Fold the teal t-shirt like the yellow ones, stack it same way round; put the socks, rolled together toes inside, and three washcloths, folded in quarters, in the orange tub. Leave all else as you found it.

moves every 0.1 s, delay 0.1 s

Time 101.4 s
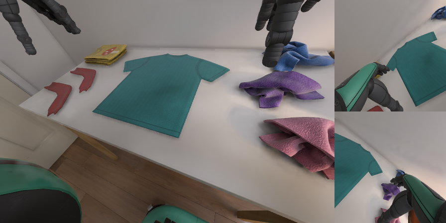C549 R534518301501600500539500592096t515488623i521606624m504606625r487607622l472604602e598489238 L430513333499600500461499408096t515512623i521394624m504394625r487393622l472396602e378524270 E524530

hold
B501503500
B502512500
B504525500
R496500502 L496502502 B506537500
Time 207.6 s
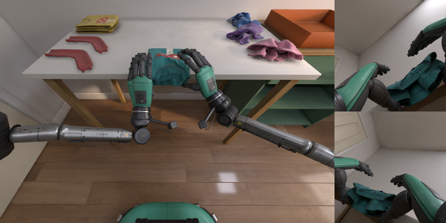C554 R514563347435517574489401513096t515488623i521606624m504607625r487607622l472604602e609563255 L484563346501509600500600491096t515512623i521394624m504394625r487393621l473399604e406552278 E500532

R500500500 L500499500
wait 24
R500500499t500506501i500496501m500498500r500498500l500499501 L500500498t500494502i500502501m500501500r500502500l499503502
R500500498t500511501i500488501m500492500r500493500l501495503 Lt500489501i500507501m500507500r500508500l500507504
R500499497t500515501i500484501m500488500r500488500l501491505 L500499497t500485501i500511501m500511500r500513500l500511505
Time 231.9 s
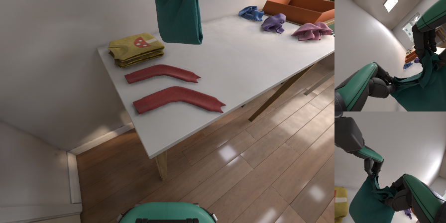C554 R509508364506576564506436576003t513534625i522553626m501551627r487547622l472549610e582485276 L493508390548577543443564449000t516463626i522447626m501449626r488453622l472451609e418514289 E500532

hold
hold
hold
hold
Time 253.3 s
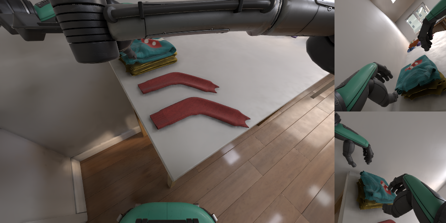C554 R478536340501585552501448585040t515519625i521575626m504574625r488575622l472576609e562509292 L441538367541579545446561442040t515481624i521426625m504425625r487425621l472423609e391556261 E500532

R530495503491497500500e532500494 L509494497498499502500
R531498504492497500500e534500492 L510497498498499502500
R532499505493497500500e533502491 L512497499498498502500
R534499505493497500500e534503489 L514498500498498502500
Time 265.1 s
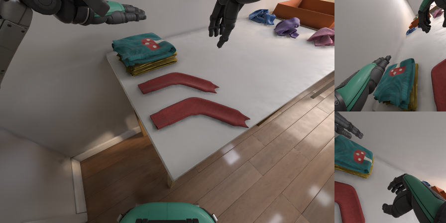C554 R537536351497599514483486598040t515519625i521575626m504574625r488575622l472577609e608516272 L469541356515594532460535416030t557397574i527357597m504347602r483357601l460377585e399551273 E500532

hold
Lt497499500r500499498
Lt507505504i499504505m500502503
Lt521529519i497513513m500513511r501504504l501501501
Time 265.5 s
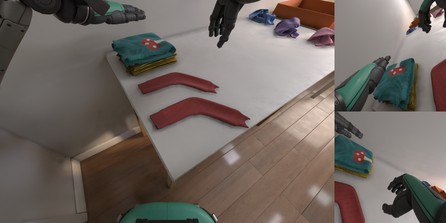C554 R537536351497599514483486598040t515519625i521575626m504574625r488575622l472577609e608516271 L469541356515594532460535415030t556396574i527357597m504347602r483358601l460377585e399551273 E500532

Lt516560538i495528523m500530520r502516512l504506507
Lt485585545i496530520m500535518r503523515l508512513
Lt446589532i497521512m500532511r503526513l509515514
Lt448558515i499513506m500519505l507510508
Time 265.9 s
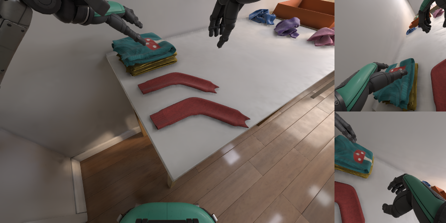C554 R537536351497599514483486598040t515519625i521575626m504574625r488575622l472576609e608516271 L469541356515594532460535415066t564464618i522387621m504379622r486379618l466385594e399551273 E500532

Lt464532500m500510502l503504503
Lt485513497r501504500l502504503
Lt493507498 B499499500
B495494500
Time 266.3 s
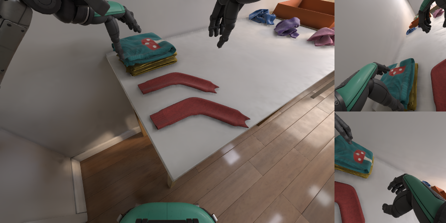C554 R537536351497599514483486598040t515519625i521575626m504574625r488575622l472577609e608516271 L469541356515594532460535415096t517510624i521395624m504393625r487393621l471394601e399551273 E500532

B487485500
B478474500
B472466500
B469463500
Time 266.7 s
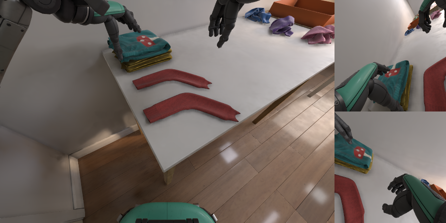C554 R537536351498599513483487598040t515519625i521575626m504574625r488575622l472577609e607516273 L469541356515594531460535415096t515512623i521395624m504393626r488393621l472396602e398551274 E500532

B470465500
B475470500
B482478500
B491489500
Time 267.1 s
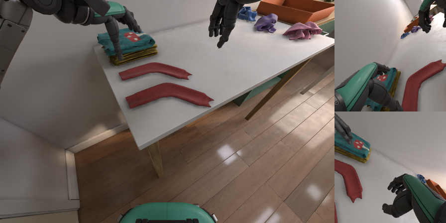C553 R537536351497599514483486598040t515519625i521575626m504574625r488575622l472576609e606516273 L469541356515594532460535415096t515512623i521395624m504393626r488393621l472396602e397551275 E500532

hold
hold
hold
hold
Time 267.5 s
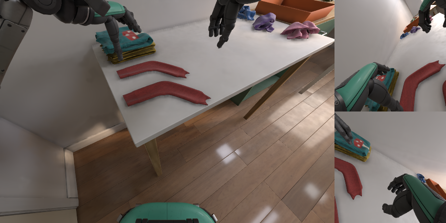C554 R537536351497599513483486598040t515519625i521575626m504574625r488575622l472577609e609516271 L469542356515594531460535415096t515512623i521395624m504393626r488393621l472396602e400551273 E500532

hold
hold
hold
hold
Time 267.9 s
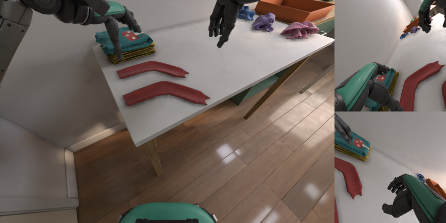C554 R537536351497599514483486598040t515519625i521575626m504574625r488575622l472576609e608516272 L469541356515594532460535415096t515512623i521395624m504393626r488393621l472396602e399551273 E500532

hold
R498501500500498500500t500502500i500498500m500499500r500498500l500498500 L499500499499501501500t500498501i500501501m500501500r500502500l500501500
R495503500499495500500t500505500i500495500m500495500r500495500l500495500 L498502499499503501500t500493502i500506501m500507500r500508500l500505503
R494504500499494499500 L497503500498504501500t500488501i500512501m500512500r500513500l500508504
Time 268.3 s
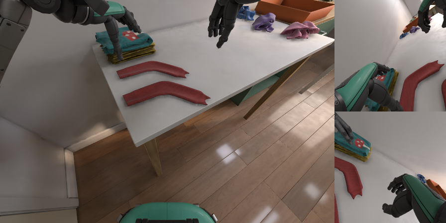C554 R536536352497599513481486597039t515520625i521574626m504574625r488574622l472576609e608516272 L469541356514594531459534415096t515511623i521396625m504394625r488395621l472397603e399551273 E500532

R493504500499493499500t500505499m500499500 L497503500498504502500t500488501i500514501m500511500r500513500
R492505501499492499500t501512497i500494498m500498499 L497502500498504502500t500489500i500512500m500511500r500513500l501507503
R492506501499492500500t500501500i500499500m500499500 L497503499497505502500t500490500i500511500m500512500r500513500l501507503
R491506500499491500500 L497504500497505502500t500490500i500510500m500512500r500513500l500510503
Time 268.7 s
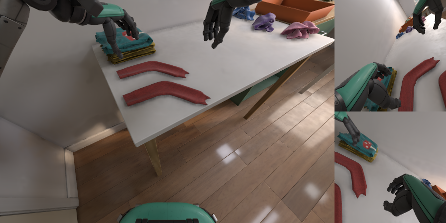C554 R533539352497599511470488595024t515529623i521567625m504570625r488570622l472572609e607517273 L468543356514595527453530417072t515497625i521412626m504408626r488411621l472406607e399551273 E500532

R491506501499490499500 L496504500497505503500t500490500i500511500m500512500r500512500l500514502
R491507501499490499500i500501500 L496504499497506503500t500490500i500511500m500512500r500512500l500512500
R490507501499490499500t500499500 L496504499497506503500t500491500i500511500m500512500r500505500l500510499
R489506500499489499500 L497505500497506503500t500491500i500506500m500505500r500505500l500508499
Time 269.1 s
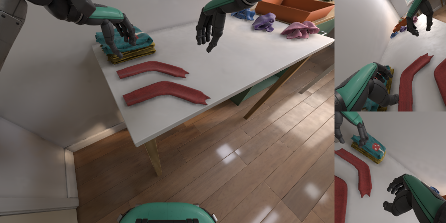C554 R530542352497600509457490590029t515525625i521569625m504569625r488570622l472572609e606519274 L466545355512597521445524420045t515485625i521425626m504424626r488427621l473421609e399550273 E500532

R489507500498489499500 L496505500497506503500t500496500i500502500m500502500l500505500
R490507501498489499500 L496505499497506503500t500492498i500506499m500504499l500503500
R489507501499489499500 L496504499496506503500t500498500i500501500m500503500
R489507501499489499500 L496505499496507503500t500495499i500503499m500502499
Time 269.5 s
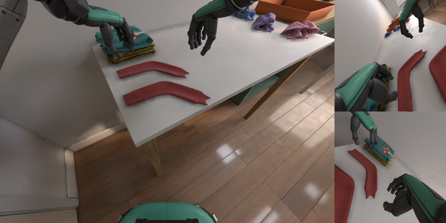C554 R525545352497600506442493582029t515525624i521569625m504569625r488570622l472572609e603521277 L464548355509598515436518425030t515476624i521432625m504430625r488430621l472428609e399549274 E500532

R489507500498489499500e493501506 L496505500497507503500t501489498i500505499m500503499
R490507501498490499500e493500505 L496505500497506502500t499500500i500499500m499500500
R490507501499490500500 L496504500497506502500t499503501
R490506500499490500500 L496503499497505503500
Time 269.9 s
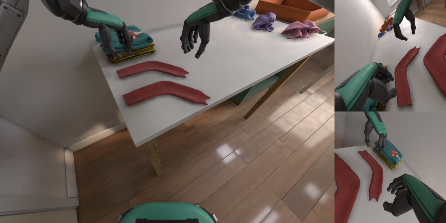C554 R520548353498600504430496572029t515525624i521569625m504569625r488570622l472572609e600521280 L462550355507599509429511431023t515471623i521434625m504432625r488430621l472428609e400548276 E500532

R491506500499490499500 L497505499497505503500i500498500m500499500
R491506501499491499500 L497504500497505503500t500501500
R491506501499491499500 L496504500497505502500
R492505500499492499500 L497504499497505502500
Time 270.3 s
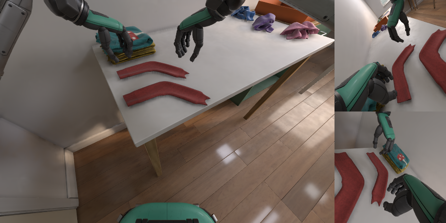C554 R516551353499600502421498561029t515525624i521569625m504569625r488570622l472572609e596523282 L461552354503600504423505436030t515476625i521431625m504430625r488430621l472428609e402547277 E500532

R493504500499493500500 L498503499498504502500
R494504500499494500500 L498502499498504502500
R495504500499495499500 L498502500498503502500
hold
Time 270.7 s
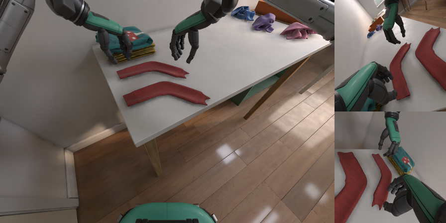C554 R513553353500600500415500552029t515525624i521569625m504569625r488570622l472572609e593525285 L459553354500600500419500441030t515476624i521431625m504430625r488430621l472428609e403546278 E500532

R499500500500499500500
hold
hold
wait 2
R499503500 L500504499500501500500
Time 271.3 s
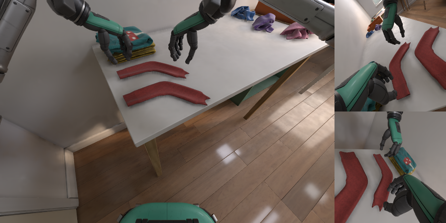C554 R513554353500600500414500551029t515525624i521569625m504569625r488570622l472572609e592525285 L459554354500600500419500442030t515476624i521431625m504430625r488430621l472428609e403546279 E500532

R498507500 L500508498
R497511501 L501511498500501500500
R496513501 L501512499501501500500
R496514501 L502513499500502500500
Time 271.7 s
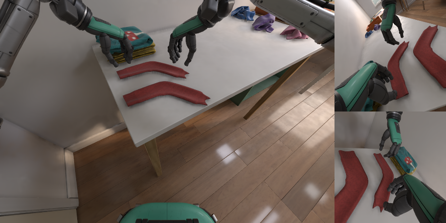C554 R512556354500600500414500551029t515525624i521569625m504569625r488570622l472572609e591526285 L459556354500600500418500442030t515476624i521431625m504430625r488430621l472428609e403548278 E500532

R496513500 L502512498
R497511501e499501501 L502511498500501499500
R497509500 L501509498501501500500
R498505500 L500505499
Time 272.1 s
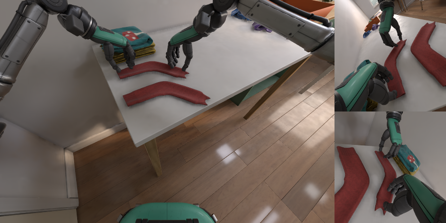C554 R510562354500600500414500551029t515525624i521569625m504569625r488570622l472572609e591528286 L460562353500600500417500444030t515476624i521431625m504430625r488430621l472428609e402550276 E500532

hold
hold
hold
L500500500
R500501500 L500501500
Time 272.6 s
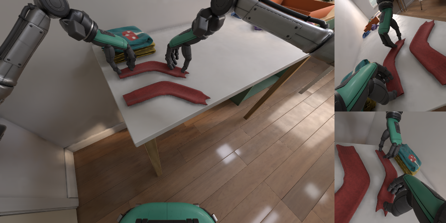C554 R510564354500600500414500551029t515525624i521569625m504569625r488570622l472572609e591528286 L460563353500600501417500445030t515476624i521431625m504430625r488430621l472428609e402551276 E500532

R500502500 L500502500
R500503500 L500503499
R500503499 L500503499
R500503499 L500502500
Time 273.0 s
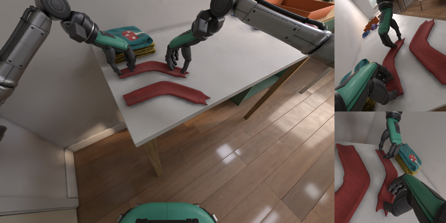C554 R510565354500600500414500551029t515525624i521569625m504569625r488570622l472572609e591529286 L460565353500600501417500445030t515476624i521431625m504430625r488430621l472428609e402551275 E500532

R500502500 L500502500
R500502500 L500503500
R500503500 L500503500
Lt501500500
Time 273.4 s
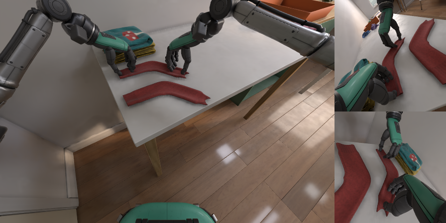C554 R510565354500600500414500551029t515525624i521569625m504569625r488570622l472572609e591529286 L460565353500600501417500445030t515476624i521431625m504430625r488430621l472428609e402552276 E500532

R500503500 L500503500
L500504500
hold
Rm500501501
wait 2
Rt500505500i500496500m500495500r500495500l500495500 L501503500t501496500i500504500m500504500r500504500l500505500
R499503501 L502503501
R498503502t500505500i500496500m500495500r500494500l500495500 L503503502i500504500m500504500r500504500l500505500
R498503502t500505500i500496500m500495500r500494500l501495500 L503503502t500496500i500504500m500504500r500504500l500505500
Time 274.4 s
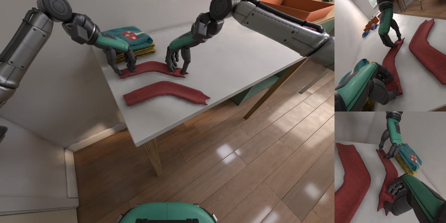C554 R510566354499600500414499551023t515527624i521567625m504566625r488567622l472568609e591529286 L461565353500600501417500445026t515474624i521433625m504433625r488433621l472431609e402552276 E500532

R498503502i500496500m500495500r500495500l500495500 L503503502t500496500i500504500m500504500r500504500l500505500
R498503502t500504500i500496500m500495500r500494500l500495500 L503503502t500496500i500504500m500504500r500504500l500505500
R498503502t500505500i500496500m500495500r500494500l500495500 L503503502t500495500i500504500m500504500r500504500l500505500
R498503502t500505500i500496500m500495500r500494500l500495500 L502503502i500504500m500504500r500504500l500505500
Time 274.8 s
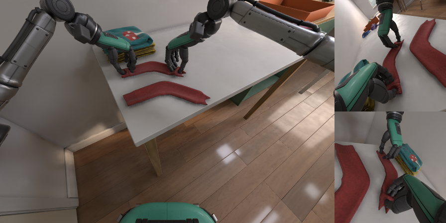C554 R508566355500600500414499551015t515531625i521562625m504561625r488561622l472563609e589529287 L462565354500600501417500445019t515471624i521438625m504437625r488437621l472437609e403552277 E500532

Rt500505500i500496500m500495500r500494500l500495500 L502503502t501495500i500504500m500504500r500504500l500505500
R499503501t500506500i500496501m500495500r500494500l500495500 Lt501495500i500504500m500505500r500504500l501505500
Rt500506500i500496501m500495500r500494500l500495500 Lt500495500i500505500m500505500r500504500l501505500
Rt500506500i500495500m500495500r500494499l501495500 L500504500t500495500i500505500m500505500r500504500l500505500
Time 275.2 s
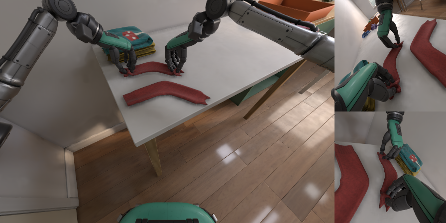C554 R508566356500600500414500551004t515537625i521557625m504555625r488553622l472556609e588529287 L462565355500600501417500445009t515467625i521443625m504443625r488442621l472443609e404552277 E500532

Rt500507499i500494499m500494499l501495500 Lt500494500i500505500m500505500r500504500l500505500
R501504500t500508499i500493499m500494500 Lt501494500i500506500m500505500r500505500l500505500
Rt500503498m500495499l500497500 Lt501494500i500506499m500505500r500505500
Rt501511496m501496498 Li500506499m500506500r500505500
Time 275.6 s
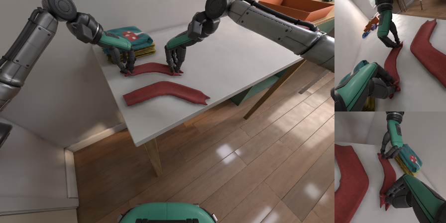C553 R507565356500600500414499551000t515539626i521553626m504551626r488547621l473550609e588529287 L462565355500600501417500445000t514463625i521447626m504448626r488447621l472450609e404552277 E500532

Rt502526490i499487495m501493496 L500504500t502483495i499509497m501504498r500504500
Rt504538482i498481491m501490494 Lt503469487i498517493m501508495
Rt505541480i497479490m501489494 Lt505459479i497522490m501511494
Lm501511494
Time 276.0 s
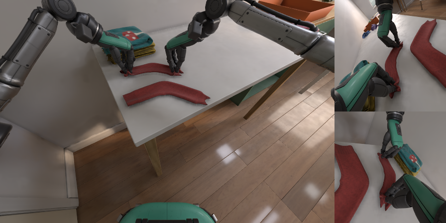C554 R508565356500600500414500551000t515540625i522553626m503550626r488547621l472549609e588529287 L462565355500600501417500445000t514462626i520449626m504450626r488452622l472451609e404552277 E500532

hold
hold
R499498503 L499498504
R498492506 L499492507
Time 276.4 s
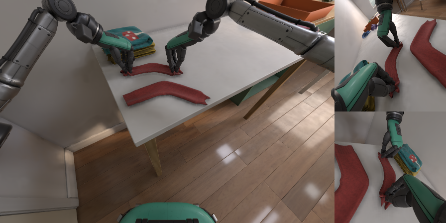C554 R508565356500600500414499551000t516542625i523553627m503549626r488547621l472549609e588529287 L462565354500600501417500445000t513460625i521449626m502451625r488453621l472451609e404552277 E500532

R498485508 L499486508
R500481506 L499481506
R500479504 L500479505
R501479503 L501480503
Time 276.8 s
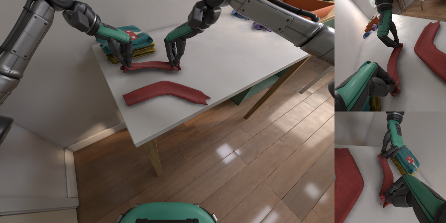C554 R507560358500600500414500551000t516542625i523554627m503549626r488547621l472549609e586527288 L462560357500600500417500445000t513459625i521449626m502451625r488453621l472451609e406548279 E500532

R501479501 L501481501
R502480498 L502480498
R504481494 L504480494
R506482490 L506482491
